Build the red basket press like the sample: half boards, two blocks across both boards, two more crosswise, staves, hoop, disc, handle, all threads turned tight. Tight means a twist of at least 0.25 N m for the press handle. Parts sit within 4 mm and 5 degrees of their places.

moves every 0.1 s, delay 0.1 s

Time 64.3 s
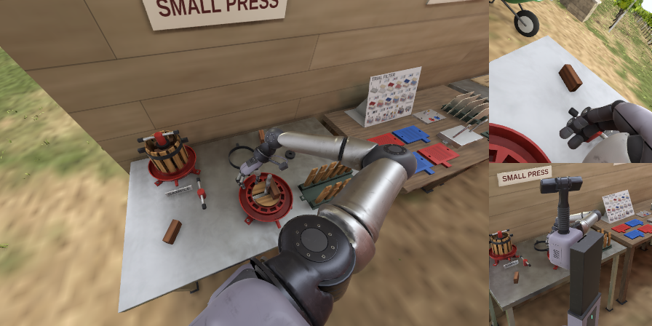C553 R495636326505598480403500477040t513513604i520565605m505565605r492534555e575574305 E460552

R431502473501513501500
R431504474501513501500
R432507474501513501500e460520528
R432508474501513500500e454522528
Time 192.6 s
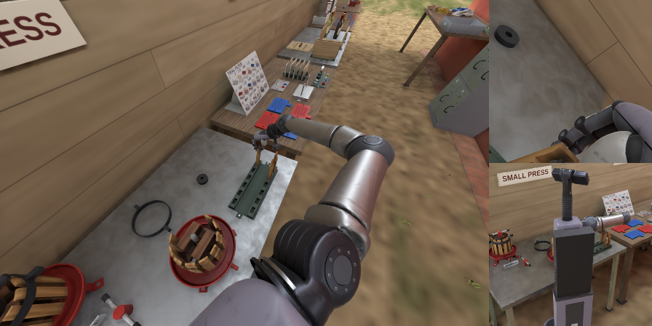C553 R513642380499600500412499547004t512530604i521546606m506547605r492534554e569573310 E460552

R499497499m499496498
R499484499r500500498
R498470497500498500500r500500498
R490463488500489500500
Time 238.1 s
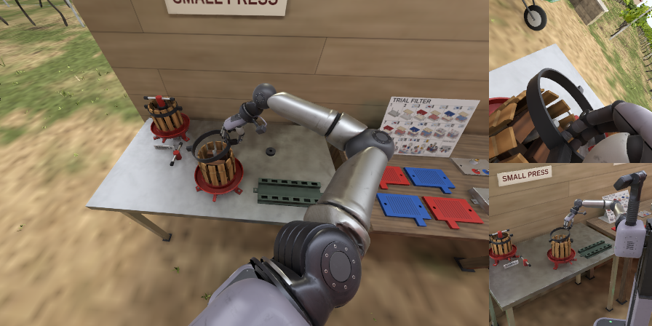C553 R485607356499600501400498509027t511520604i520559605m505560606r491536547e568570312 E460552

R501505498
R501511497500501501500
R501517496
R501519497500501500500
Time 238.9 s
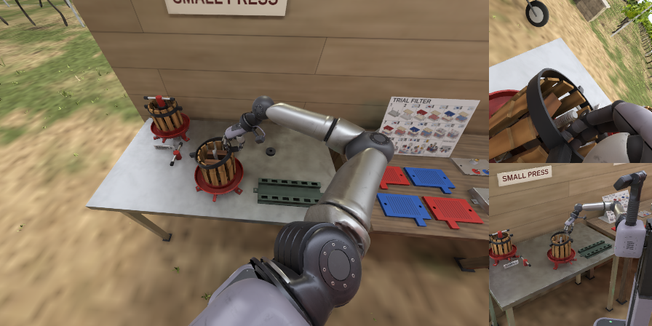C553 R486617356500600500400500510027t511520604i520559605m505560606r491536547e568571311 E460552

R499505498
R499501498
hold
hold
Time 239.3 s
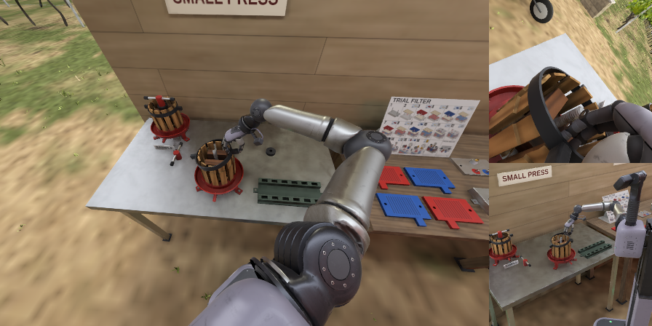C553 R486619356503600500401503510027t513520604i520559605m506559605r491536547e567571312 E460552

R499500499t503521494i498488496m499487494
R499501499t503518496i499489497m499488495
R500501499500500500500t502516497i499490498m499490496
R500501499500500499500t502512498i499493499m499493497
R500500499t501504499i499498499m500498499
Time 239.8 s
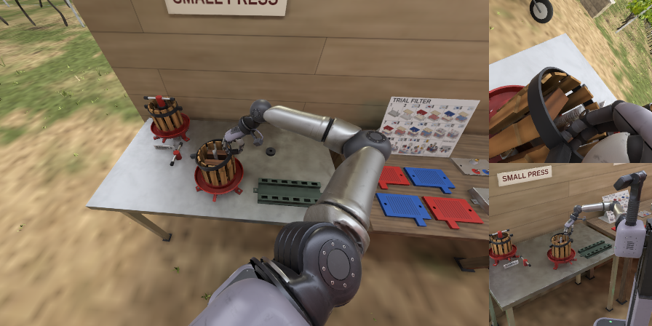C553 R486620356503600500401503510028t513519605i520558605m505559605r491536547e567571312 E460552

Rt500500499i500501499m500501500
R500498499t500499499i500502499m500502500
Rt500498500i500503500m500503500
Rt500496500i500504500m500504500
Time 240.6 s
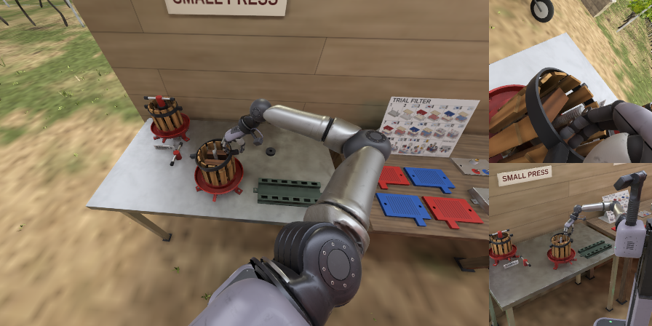C553 R486619356504600500401504510042t512512604i520566605m505567605r491535550e567571312 E460552

R500485499503538498500i500496501m500495500
R499493499504550498500t500501500i500498500m500499500
R499496500504556498500t501505499i500497499m500497499r500500499
R498498500504558498500t500502500i500497500m500498500r501500500
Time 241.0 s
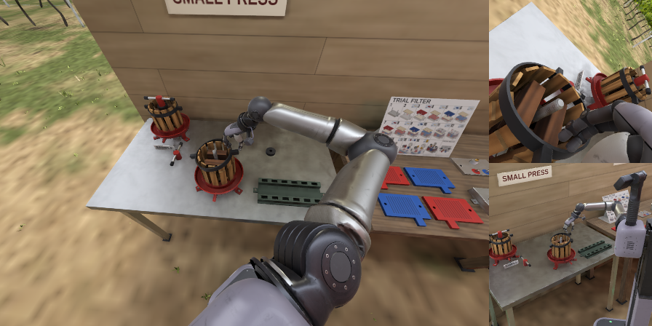C553 R486613356506600501416505554031t512518605i520561605m505561605r491534556e569571311 E460552

R498498501504558498500t500504500i500498500m500498500r500500499
R499499502505556498500t500507498i500496499m500497499r500500498e473487519
R499499502505553498500t500499500i500499500m500499500r500500501
R499499500504544498500t500498500i500501500r500500501
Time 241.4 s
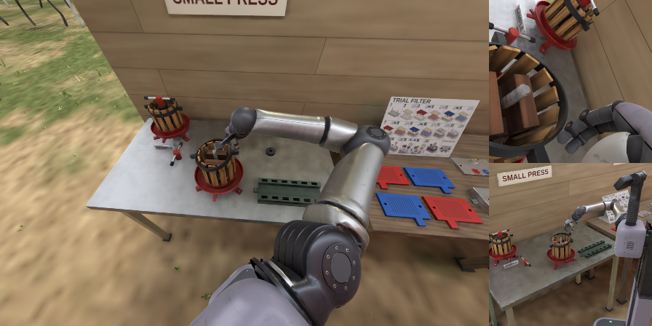C553 R486613356509600500462504593024t513522604i520558605m505558605r491534555e564568314 E460552

R499499500503534499500t500496501m500501501
R499499499502520499500i500501500
hold
R500499499500502500500
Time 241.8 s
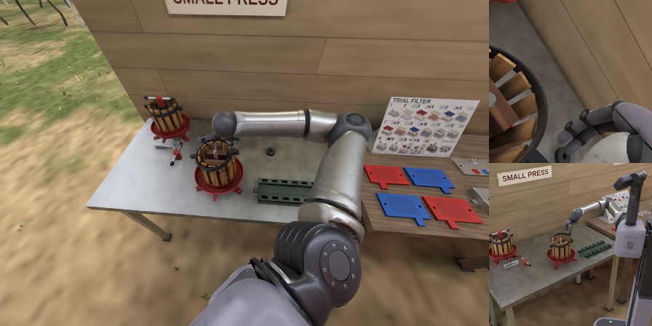C553 R486613357511599499506500600026t513520604i520559605m505559605r491534556e555564320 E460552

hold
hold
R500506497503500501500
R501513496505499502500
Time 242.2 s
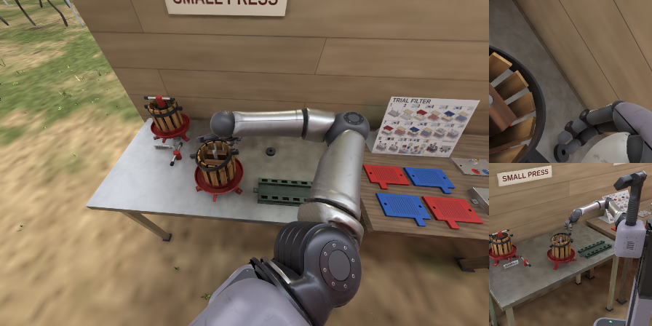C553 R486613357511599499508500600026t513520604i520559605m505559605r491534556e555564320 E460552

R501519495505499502500
R501518497t500504500i500497500m500495500
R500512498t500505500i500496500
R499506499t500505500i500496500m500494500
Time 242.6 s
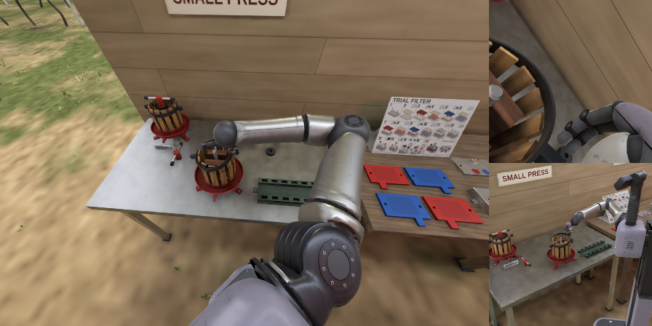C553 R487619356509600504508495600023t513522604i520557605m505556606r491534556e556566319 E460552

Rt500504500i500496500m500494500
R499500499t500504500i500496500m500494500
Rt500504500i500496500m500494500
Rt500499500i500496500m500499499
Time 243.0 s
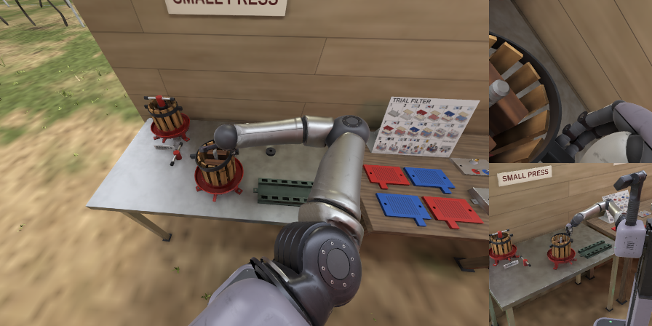C553 R487620356509600504508495600014t513526605i520553605m505550606r491534556e556566320 E460552

Ri500495500
Ri500495500
Rt500503500i500500499m500499500
Rt500509498i500499499m500497499r500500499
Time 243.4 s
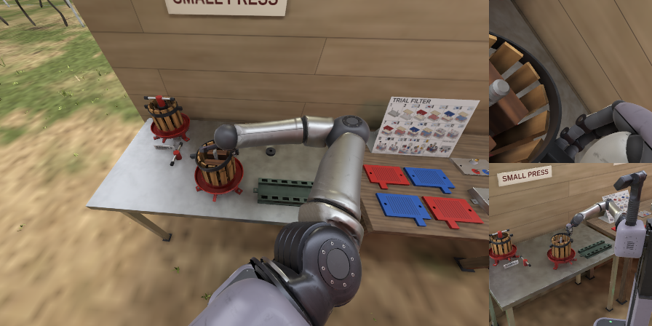C553 R487620356509600504507495600013t513524605i520549606m505550605r491534556e556566319 E460552

Rt501514496i499497498m499495498r500500497
R499499500t501514495i499494498m499493497
R499498502498500499500t501513496
R499497504495500498500i499493498r500500498
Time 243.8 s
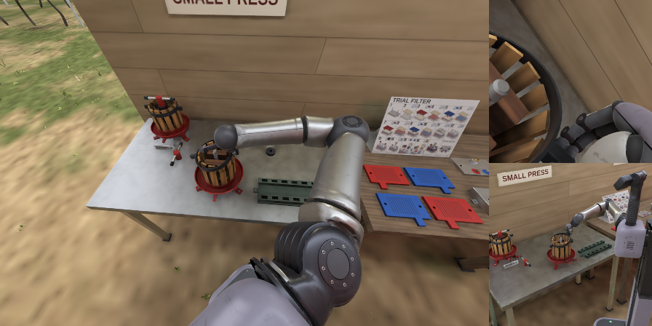C553 R487620356509600504508495600010t513527604i520549605m505549605r491534553e556566319 E460552

R500496504494500498500r500500498
R501497502m500493497r500500498
R502499500
R503502499500500502500r500500498
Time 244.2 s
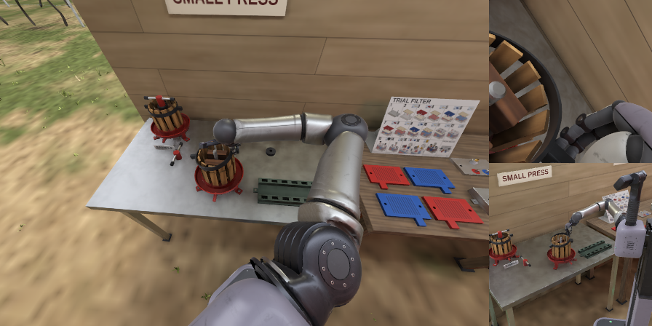C553 R487619357511599498507501600010t512527604i520549605m505549605r492534551e555565320 E460552

R503504498500500504500
R503505498500500505500
R502505498501500505500i499495498r500501498
R502506499501500505500
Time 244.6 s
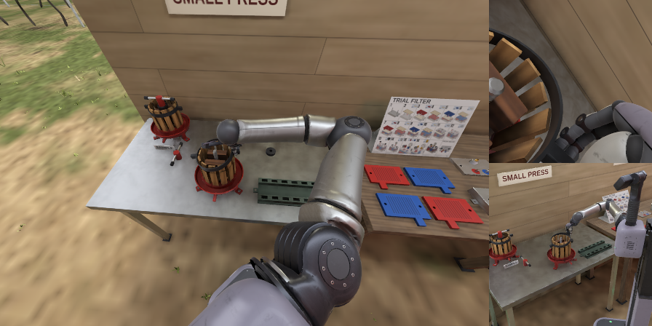C553 R488621357507600498507501600010t512526605i520548605m505549605r492534549e557566319 E460552

R502507499500500505500
R502508500500500505500
R502509500500500504500t502515495m500495498r500501499
R501510500500500504500
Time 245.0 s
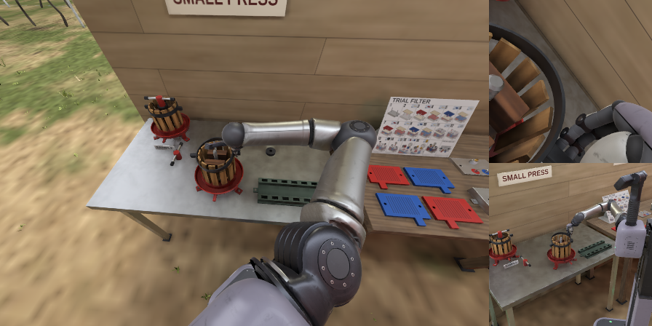C553 R488623357500600500507500600010t512525605i520547604m505548604r491535547e561568317 E460552

R501510500500500505500
R501510500500500505500
R499499500500500499500
Rt504516495i499498499
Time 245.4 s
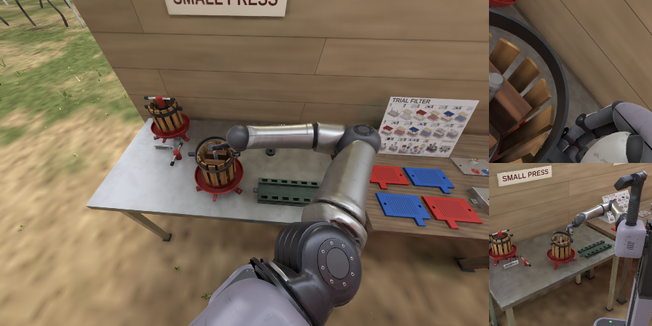C553 R489624358494600500507500600011t511525605i520547604m506548604r491536547e563569316 E460552

hold
hold
hold
hold
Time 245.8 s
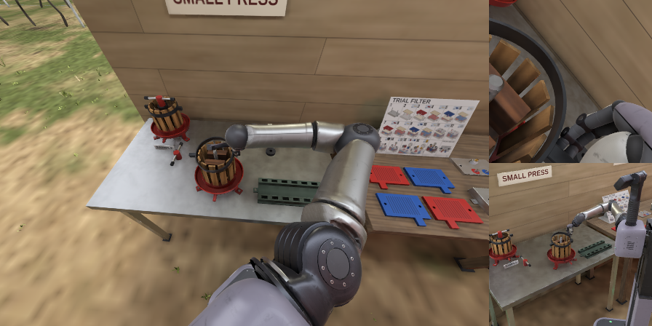C553 R488623357497600501507500600010t512526604i519548604m506549604r491536547e562569317 E460552

hold
R499500498498502499500
R498499496496504498500
R498498495496506497500
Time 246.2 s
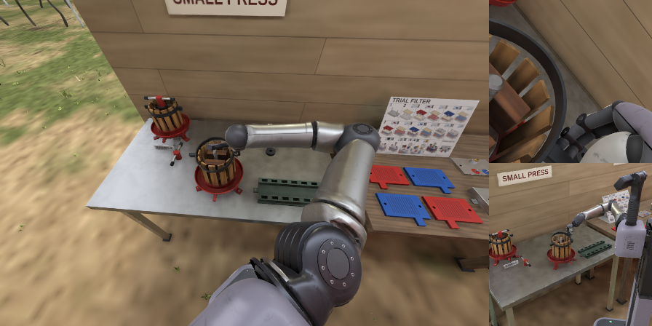C553 R488623357497600500507500600010t512526604i519548604m506549605r491536547e561569317 E460552

R500499496
R504500497498503498500
R506501498
R506503498499500501500
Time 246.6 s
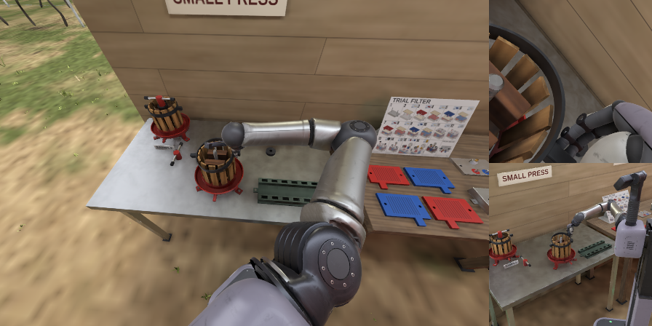C553 R489622356500600496512504599010t513526604i520549604m506549605r491536547e560568317 E460552

R504505499500500503500
R503507499500500504500
R502509499500501504500
R502508499500500504500
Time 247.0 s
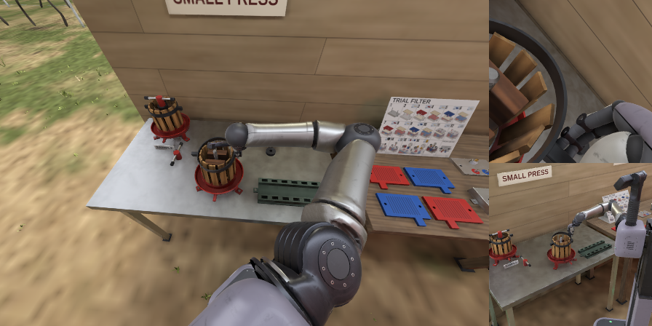C553 R490624355496600496512504599010t514527604i520549605m506549605r491536547e563569316 E460552

R501506499501500505500t500512496i499493498m499492496
R501505498501500505500
R501505498501500505500
R501505499500500504500
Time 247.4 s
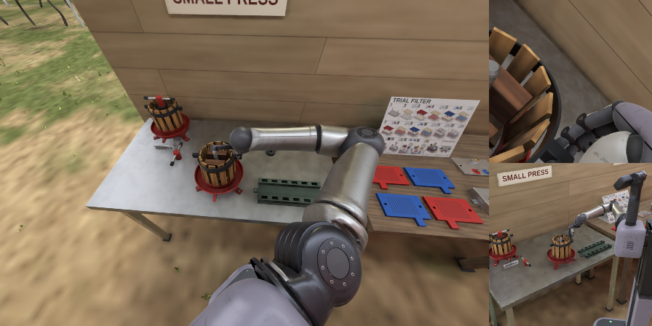C553 R491627355491600497512504599010t515527604i520549605m506549605r491536547e565570314 E460552

R501505499500500504500
Rt499512496i499494498
hold
hold
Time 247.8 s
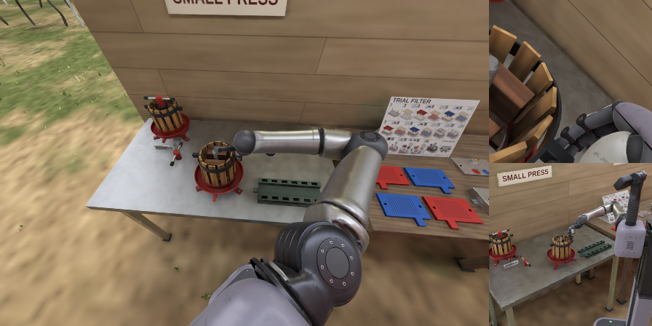C553 R491629355487599497512505599010t514527604i520549605m506549605r491536547e566572313 E460552

hold
R500499499
hold
R500500500
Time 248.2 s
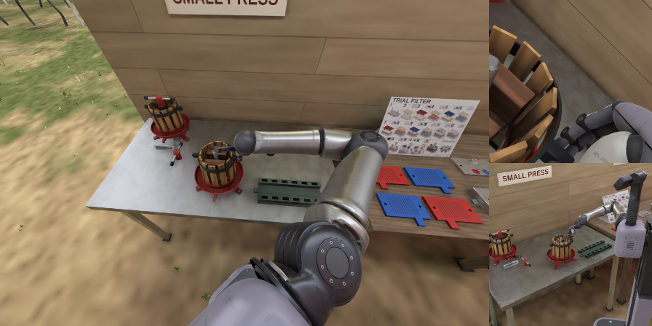C553 R491629355486599497512505599010t514527604i520549605m506549605r491536547e567572313 E460552

hold
R500499499
Rt498512497
hold
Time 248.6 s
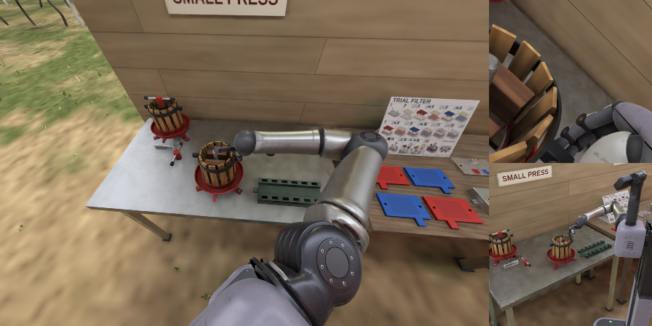C553 R491629355487599497512505599010t514527604i520549605m506549605r491536547e567572313 E460552

hold
R500499500501499500500
R501500502501497501500
R499501503501496501500
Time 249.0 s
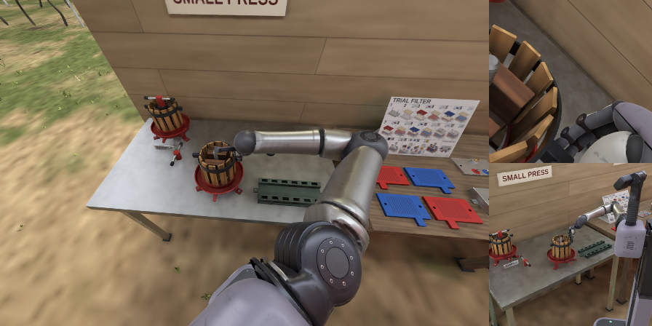C553 R491629355486599497512505599010t514527605i520549605m506549605r491536547e567572313 E460552

R497500502
R495500501
R496501500501500502500
R498502499
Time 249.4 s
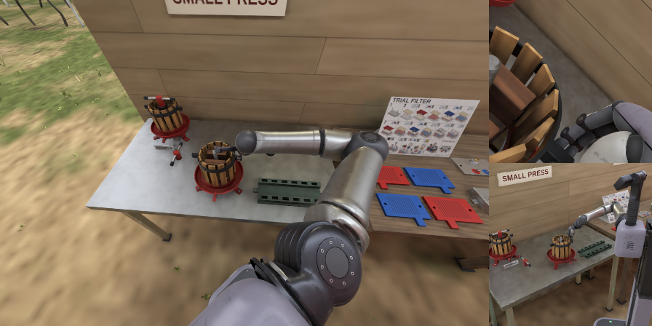C553 R490630356486599497508504600010t514527605i520549605m506549605r491536547e567572313 E460552

hold
R500500499500500501500t498513496i499495499
R500500499
hold
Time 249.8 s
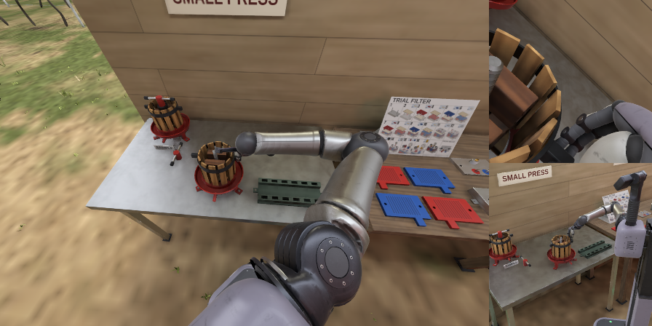C553 R490630357484599498509504600010t513527605i520549605m506549605r491536547e567572313 E460552

hold
hold
R499501499t499507498i500497499m499496498
Rt500501500i500499500m500499500
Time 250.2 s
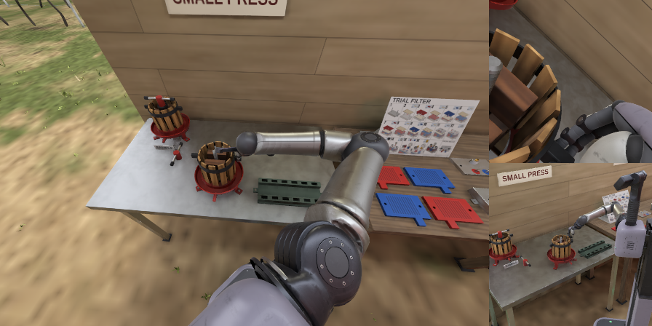C553 R490630357483599498509504600010t513527605i519549605m506549605r491536547e567572313 E460552

Rt500499500i500501500m500501500
R499499499t500497500i500503500m500503500
R500487500t500497500i500504500m500504500
R503474504500501499500t500494500i500508500m500507500r500499502
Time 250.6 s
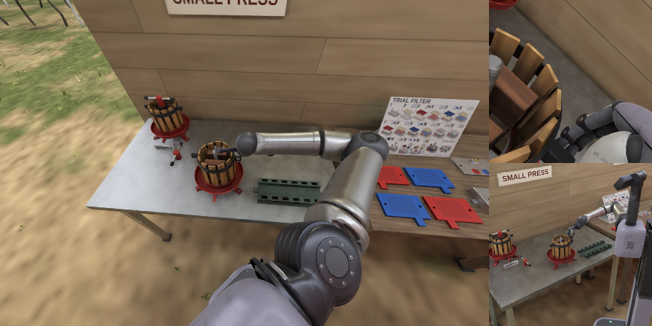C553 R490631357483599498509504600013t513525605i520551606m506551605r491536547e567572313 E460552

R517473519500505498500t500497500i500506500r500499504
R532482535500509497500i500503500m500503500r500498505
R544494547500513496500t500492500i500509500m500509500r500499505
R548502552500514495500t500484500i500516500m500517500r500499505
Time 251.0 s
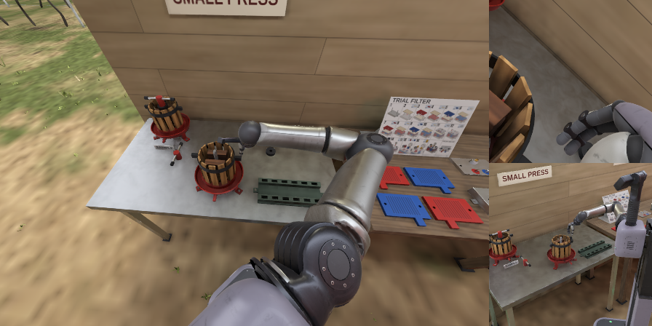C553 R497623365486599499515504599024t513521605i520558606m506557605r492534551e570572311 E460552

R547513551500515495500t500479499i500521499m500521500
R544524549500515495500r500500502
R541535546500515495500
R539542543500515495500t500497500i500503500
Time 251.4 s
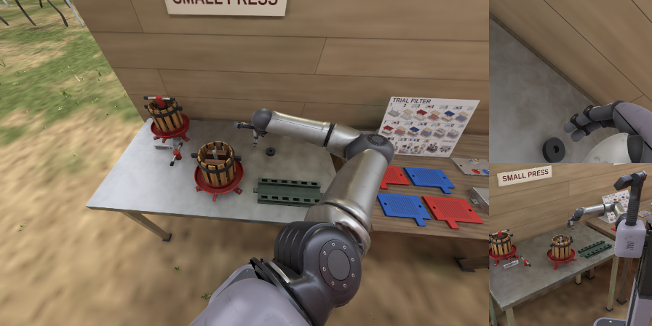C553 R512627380490600500531503595063t513502604i520577605m506577605r492533555e568572311 E460552

R537548541500514495500
R535550539500514495500e467506522
R532552536500513495500
R528551531500512496500
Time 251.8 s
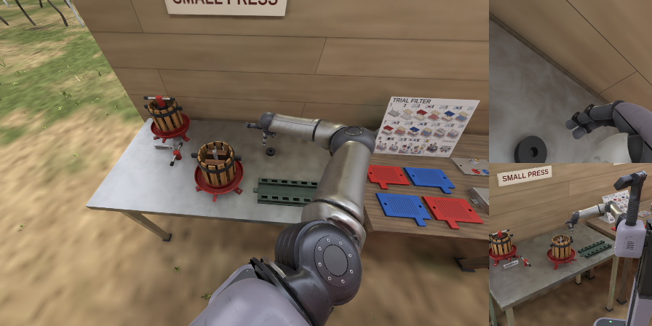C553 R526643396496600500547502588069t513499604i520580605m506580605r492534555e559572318 E460552

R518546520501508497500
R509537510
R502523502
hold
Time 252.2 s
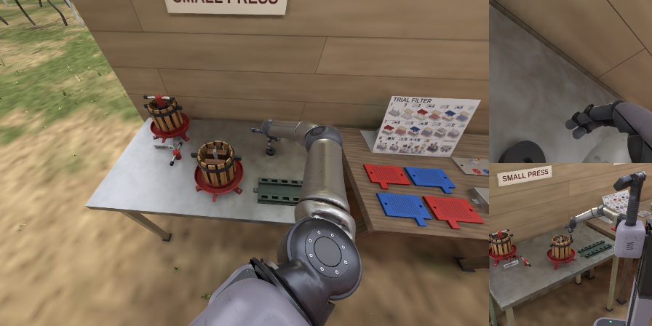C553 R534659404500600500557500582069t513499604i520580605m506580605r492534555e547577323 E460552

R499502498500500500500
hold
hold
R500512501
